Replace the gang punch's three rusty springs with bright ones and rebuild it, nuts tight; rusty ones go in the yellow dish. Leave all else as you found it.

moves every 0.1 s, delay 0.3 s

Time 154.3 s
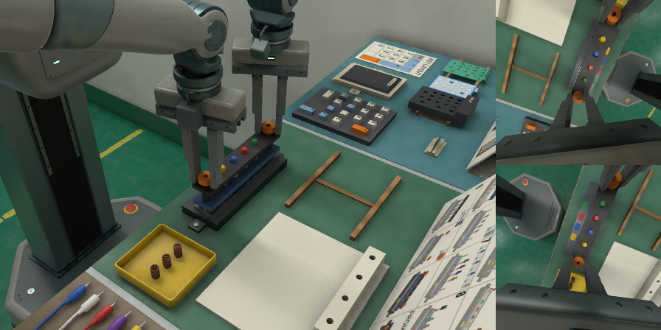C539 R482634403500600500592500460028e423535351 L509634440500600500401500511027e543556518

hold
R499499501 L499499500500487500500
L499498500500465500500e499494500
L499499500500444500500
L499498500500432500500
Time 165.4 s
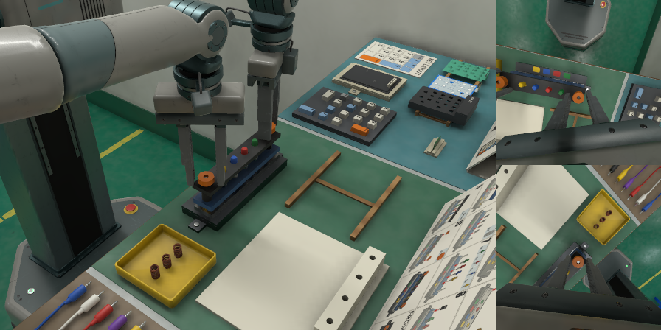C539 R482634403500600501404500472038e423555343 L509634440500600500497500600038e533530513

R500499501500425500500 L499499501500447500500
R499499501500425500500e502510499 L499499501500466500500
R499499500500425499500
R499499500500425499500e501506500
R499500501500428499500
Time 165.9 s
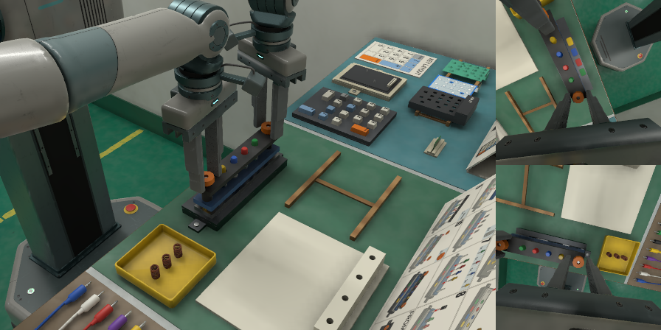C539 R482634404499600501466500406038e424560343 L509634441500600500430500572038e529523511

R499500501500448500500
R499499501500470500500
hold
R500499501499496500462 L499499500500500500462
hold
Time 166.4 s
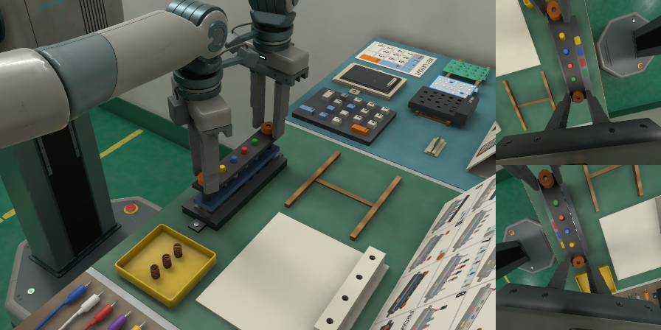C539 R482634403500600501550501413038e423562342 L509634441500600500427500568038e528523511

hold
hold
R499499501500504500500
R499499501500524500500
R499499501500546500500
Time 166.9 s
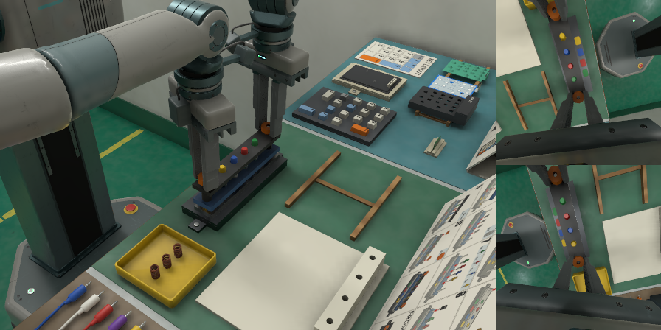C539 R482634403499600500551501414025e424562342 L509634440500600500427500568025e528523511

R499499501500564500500e499492501
R500499501500571500500 L499499501500502500500
R500499501500574500500 L499499501500513500500
R500499501500575500500 L499499501500527500500e505508500
R500499500499576500500 L499499501500545500500
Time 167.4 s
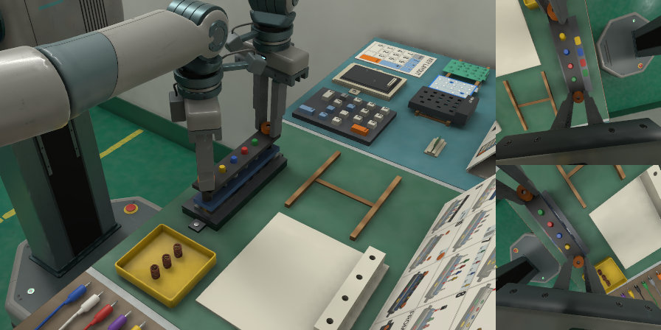C539 R482634404500600501495501400025e423560342 L509634440500600500427500568025e528523511

R499499500500576500500e501491503 L499499501500560500500
R499499500500576500500 L499499501500569500500
R499499500500575500500 L499499501500573500500
R499499500500575501500e501490503 L499499501500575500500e512522505
R499499500500575501500 L499500501500575500500
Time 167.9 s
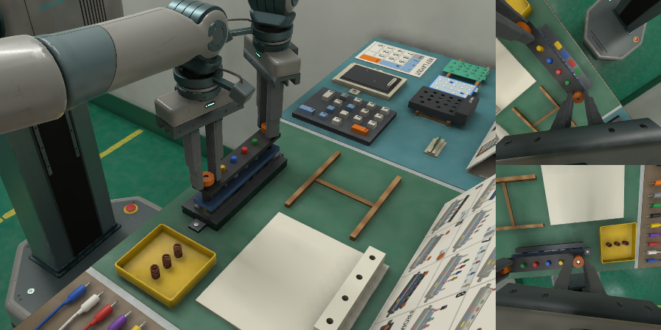C539 R482634404500600501411500454025e423556343 L509634440500600500478500598025e532528513

R499499500500576501500 L499500501500575500500
R499499500500576501500e501489504 L499500501500575500500e509520504
R499499500500576501500 L499500500500576500500
R499499500500575501500 L499500500500576500500
R499499500500575500500e501489504 L499499500500576500500e508518503
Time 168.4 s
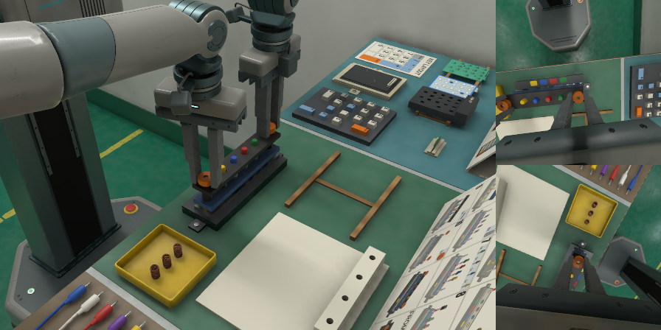C539 R482634404500600500421500562025e423552344 L509634441500600500579500561025e536536515

R499499500500575500500 L499499500500575500500
R499499500500576500500 L499499500500575500500e506515502
R499499500500576500500 L499499500500575500500
R499499501500576500500e501487505 L499499500500576500500
R499499501500575500500 L499499500500576501500
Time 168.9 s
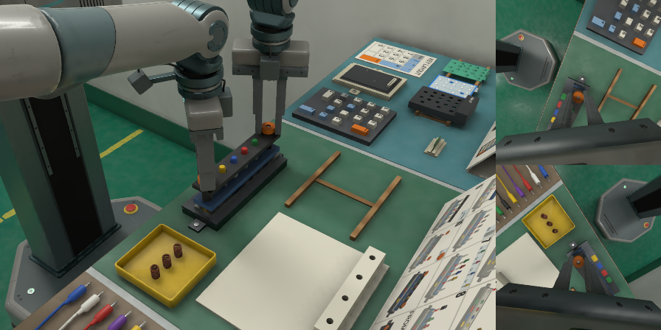C539 R482635404500600500503500600025e423547346 L509635441500600500596500472025e539543516

R499499501500575500500e501485507 L499499500500576501500e505514501
R499499501500575500500 L499500500500575501500
R499499501500576500500 L499500500500575500500
R499499501500574500500e501485507 L498500500500575500500e504513500
R499499501500565500500 L498500501500575500500
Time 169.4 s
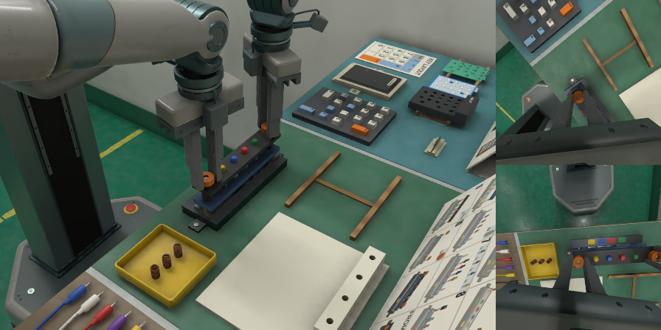C539 R482635403500600500592500538025e423542348 L509635440500600500513500401025e541548517

R499499501500553500500 L498500501500575500500
R499499501500534500500 L498499501500576500500e503512500
R499499501500518500500 L499499501500576500500
L499499501500576500500
L499499501500572500500e502510500
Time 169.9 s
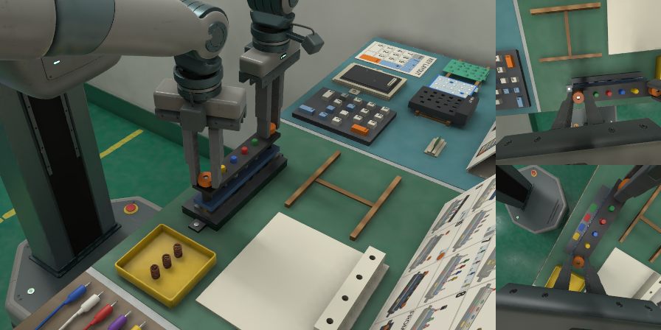C539 R482635403500600500594500466025e423536350 L509635440500600500428500430025e542553518

L499499501500552500500
L499499501500530500500
hold
hold
hold
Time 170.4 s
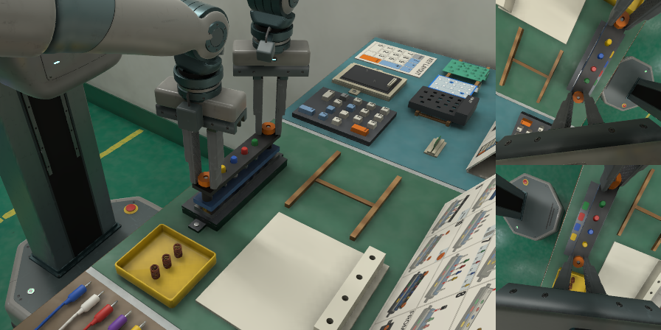C539 R482635403500600500592500461025e423536350 L509635440500600500400500510025e543556518

hold
R499499501500500500513 L499499501500500500513
hold
hold
hold
hold
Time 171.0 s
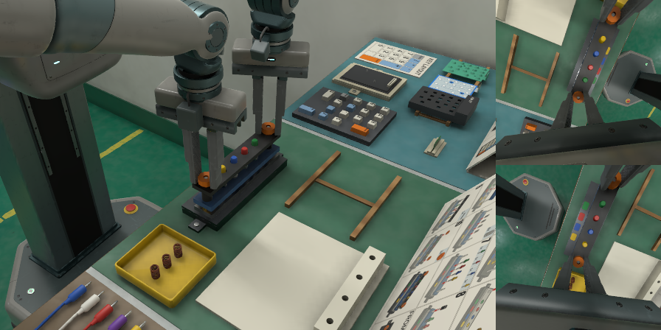C539 R482635403500600500592500461038e423536350 L509635440500600500401500512025e543556518

hold
hold
hold
L499499500500487500500
L499499500500465500500
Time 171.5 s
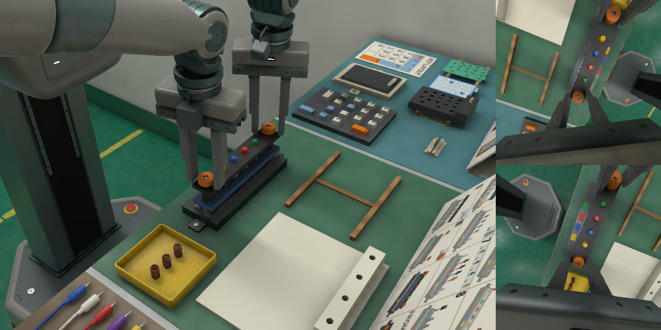C539 R482635404500600500592500461038e423536350 L509635441500600500401500512038e543556518

L499499500500444500500e498494497
L499499501500432500500
R499499500500498500500 L499499501500427500500e497489498
R499499500500494500500 L499500501500425500500
R499499501500480500500 L499499500500425500500
R499500501500460500500 L499499500500425500500e497490497
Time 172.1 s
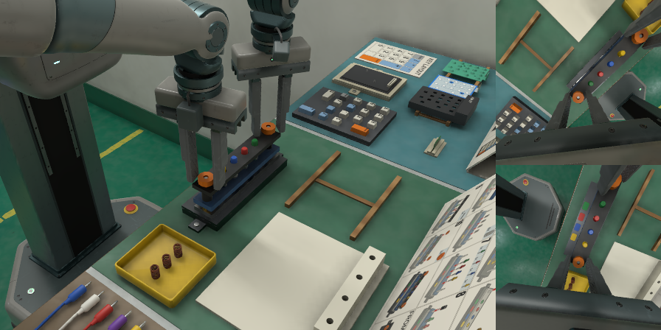C539 R482635404500600500592500461038e423536350 L509635440500600500411500455038e542554518

R499500500500441500500 L500499500500425500500
R499500500500430500500e501515494 L499499501500424500500e496488498
R499499500500426500500 L499499501500424500500
R499499501500425500500 L499499501500424500500e496487498
R499499501500425499500 L499499501500425500500
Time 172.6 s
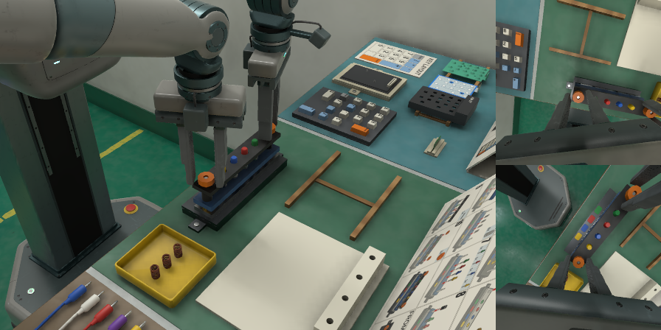C539 R482635403500600500599500515038e423540348 L509635440500600500504500400038e541549517

R499499501500425500500 L500499500500425500500
R500499500500425500500e500515495 L499499500500425500500e496487497
R500499500500425500500 L499499500500425500500
R500499500500425500500 L499499501500425500500
R499499501500425500500e500514496 L499499501500425500500e494485496
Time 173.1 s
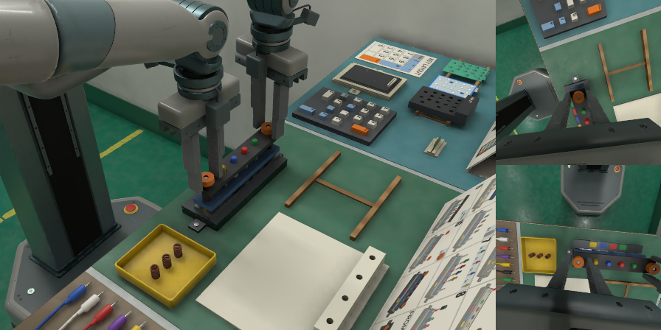C539 R482635404500600500547500588038e423546346 L509635441500600500583500444038e539544516

R499500501500424500500 L499499501500424499500
R499500501501424500500e501512497 L499499500500424499500
R499500501501424500500 L499499500500424499500
R499499500500425500500 L500499501500425500500
R499499500500425500500e501512497 L499499501500425500500e491483495
